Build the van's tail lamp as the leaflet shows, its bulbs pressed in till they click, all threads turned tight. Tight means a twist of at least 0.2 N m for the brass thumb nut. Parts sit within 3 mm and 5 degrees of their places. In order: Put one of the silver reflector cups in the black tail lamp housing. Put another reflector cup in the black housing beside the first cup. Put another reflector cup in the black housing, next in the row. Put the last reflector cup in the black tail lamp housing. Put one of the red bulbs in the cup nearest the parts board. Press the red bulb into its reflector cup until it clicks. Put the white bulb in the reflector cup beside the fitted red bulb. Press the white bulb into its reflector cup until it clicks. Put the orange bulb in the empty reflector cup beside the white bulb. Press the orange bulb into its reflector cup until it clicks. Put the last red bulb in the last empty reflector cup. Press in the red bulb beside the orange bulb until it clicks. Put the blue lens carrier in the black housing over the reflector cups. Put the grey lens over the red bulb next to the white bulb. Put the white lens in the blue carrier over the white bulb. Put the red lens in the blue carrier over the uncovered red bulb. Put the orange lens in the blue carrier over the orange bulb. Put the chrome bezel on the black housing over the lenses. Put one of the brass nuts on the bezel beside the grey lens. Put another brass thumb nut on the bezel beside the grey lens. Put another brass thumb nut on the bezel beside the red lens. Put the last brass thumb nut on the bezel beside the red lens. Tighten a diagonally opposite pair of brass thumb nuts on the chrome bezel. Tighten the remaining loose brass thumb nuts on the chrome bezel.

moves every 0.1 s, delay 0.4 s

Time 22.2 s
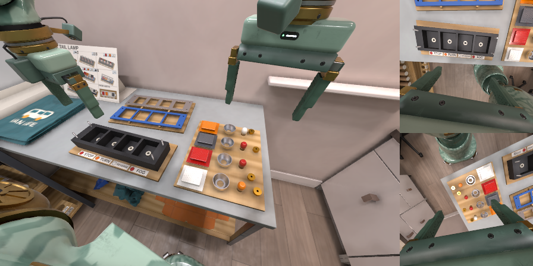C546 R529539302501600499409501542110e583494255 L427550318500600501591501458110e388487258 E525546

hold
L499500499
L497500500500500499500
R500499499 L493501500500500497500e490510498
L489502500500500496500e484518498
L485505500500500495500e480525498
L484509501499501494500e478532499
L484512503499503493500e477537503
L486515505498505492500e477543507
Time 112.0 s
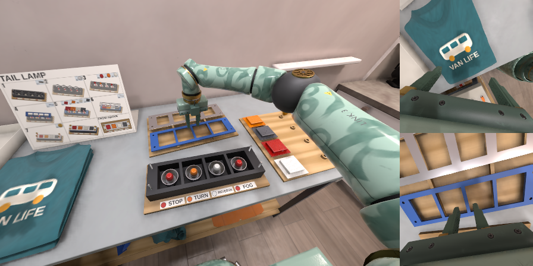C546 R492601357500600499595500531030e554540318 L374567273500600500589500455110e365537206 E486546

hold
R500501499
R499509499
R499517499
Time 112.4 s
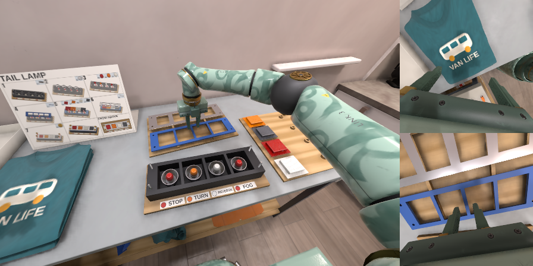C546 R492603357500600500595500531030e553540318 L374567273500600500589500455110e365537206 E486546

R499518500
R500515500
R500511499500500499500
R500506500500499499470
R500502500
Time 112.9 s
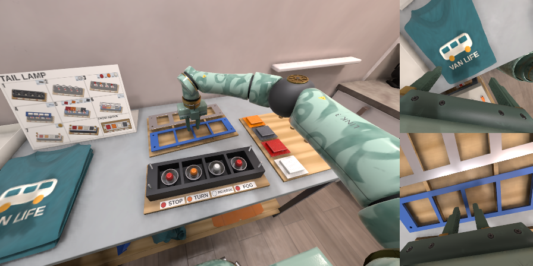C546 R492608357500600499595500531030e553544318 L374567273500600500589500455110e365537206 E486546

hold
hold
hold
R501494500
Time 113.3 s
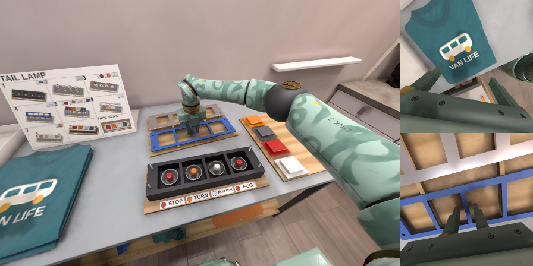C546 R492612357501600499595499532009e551546318 L374567273500600500589500455110e365537206 E486546

R501485500
R500473499
R500464497
R503456488
R506455476500501500500
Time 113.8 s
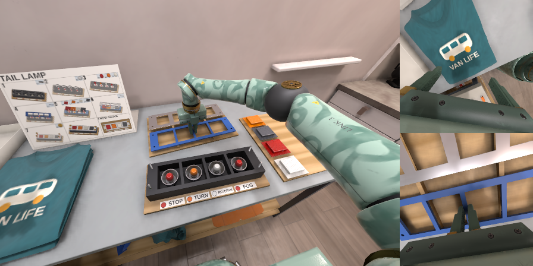C546 R492609357501600499595499532009e552544318 L374567273500600500589500455110e365537206 E486546

R510466461500502500500
R513480448499504500500
R515491442499504500500e533501498
R516496440499503500500
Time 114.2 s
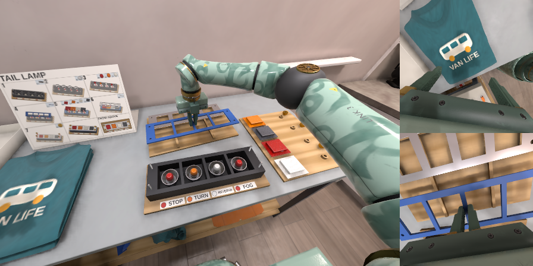C546 R493592352501600500595499531009e557533318 L374567273500600500589500455110e365537206 E486546

R515499440499503500500
R514501442499504500500
R512505452
R509510465499502500500
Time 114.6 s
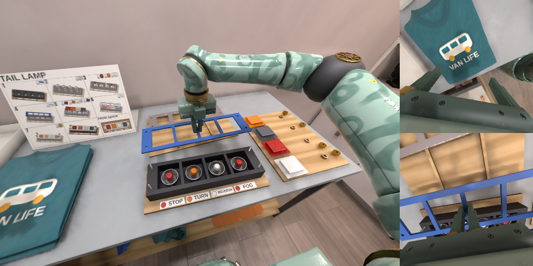C546 R500586326501600501597499525009e571532317 L374567273500600500589500455110e365537206 E486546

R505511480
R502509492
R500507498
R500504499
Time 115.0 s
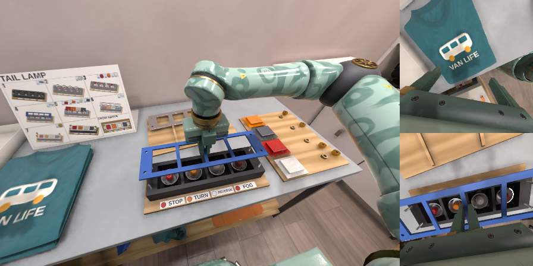C546 R505589309501600501598499522009e577535317 L374567273500600500589500455110e365537206 E486546

hold
hold
hold
R500503500500499499500
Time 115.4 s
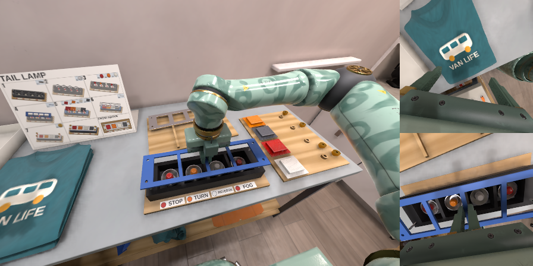C546 R505592307501600500598499521009e577537317 L374567273500600500589500455110e365537206 E486546

R500507500
R500509500
R501508500
R501507499
R500506499
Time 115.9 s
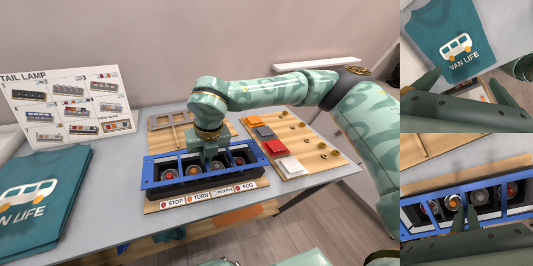C546 R505594307502600500597498522009e577538317 L374567273500600500589500455110e365537206 E486546

hold
hold
hold
R500503499
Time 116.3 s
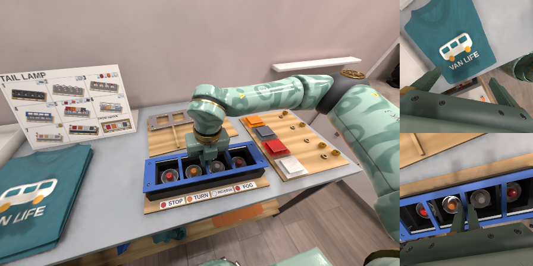C546 R505597307501600500598499522009e577540317 L374567273500600500589500455110e365537206 E486546

R500507499
R500508500
R500507500
R501506499
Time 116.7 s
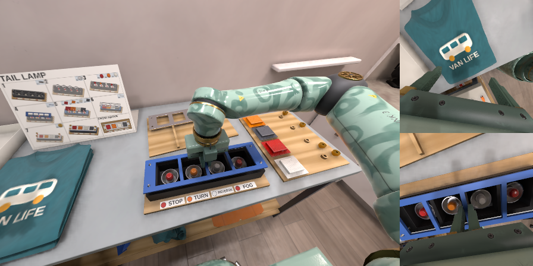C546 R505599307502600500598499522009e576540317 L374567273500600500589500455110e365537206 E486546

R501505499
hold
hold
R500500500
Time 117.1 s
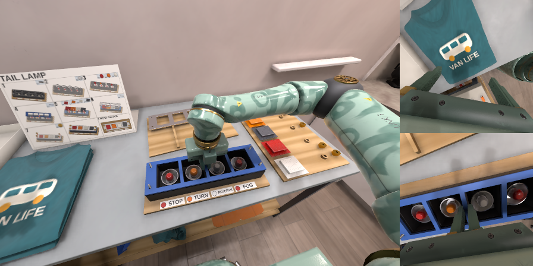C546 R505602307501600500598499522009e576542317 L374567273500600500589500455110e365537206 E486546

hold
R500501500500500500513
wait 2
R500499499
R501496500
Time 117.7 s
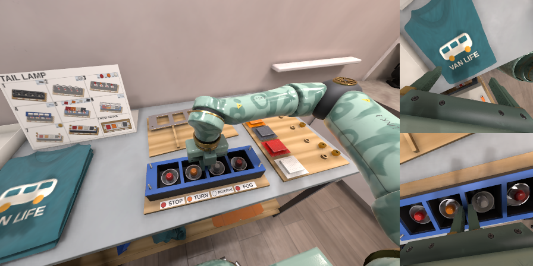C546 R505602307501600500598499522012e577543317 L374567273500600500589500455110e365537206 E486546

R503484501
R507472504500502500540
R517472512500509500540
R529480521500518500540
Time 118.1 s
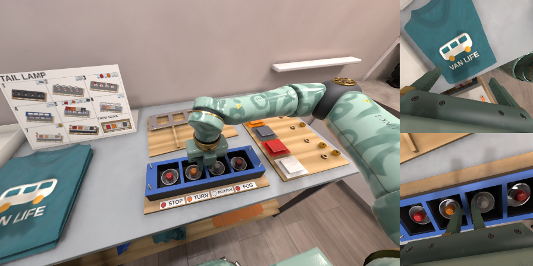C546 R505602307501600500598499522022e577543317 L374567273500600500589500455110e365537206 E486546

R539488528500525500515
R544494532500529499500
R547498534500531499500
R548499535501531500500
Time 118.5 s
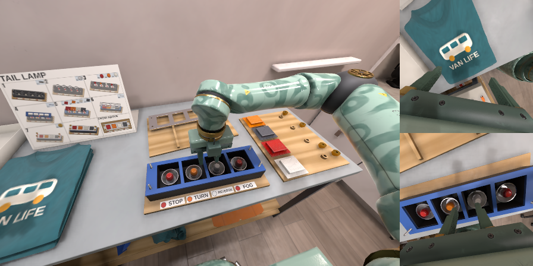C546 R511593311501600500599499513064e585537315 L374567273500600500589500455110e366537207 E486546

R549500536501530500500
R550500537500530499500
R550500536500531499500
R549500536501531499500
